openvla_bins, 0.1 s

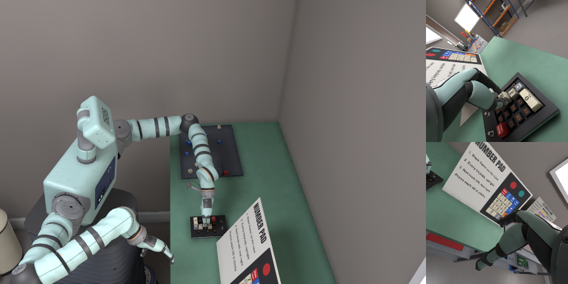R -182 375 1280, -3 77 63, 98 16 -14, 81, tips 13 -10 103, 18 89 104, 3 90 105. L -31 331 1611, -3 81 59, -9 -59 80, 6, tips 14 -25 105, 14 -49 106, 5 -38 52. Camera 1331, 3 -77 -63

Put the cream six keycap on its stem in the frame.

128 128 128 128 128 128 255 128 128 128 128 128 128 128 128 128 128 129 129 128 128 128 0 128 125 127 128 130 127 128 128 129
